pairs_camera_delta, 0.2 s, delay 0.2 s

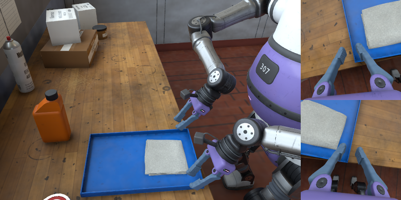R 106 80 876, -59 67 45, -8 -60 80, 28. L 125 221 686, -58 68 45, -9 -59 80, 28. Camera 645, 0 -80 -60

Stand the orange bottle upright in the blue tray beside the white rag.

R: position x=+0 y=+21 z=+16 rotation rx=+0.1 ry=-0.1 rz=-0.5 | L: position x=+0 y=+23 z=+17 rotation rx=+0.5 ry=+0.1 rz=+0.7
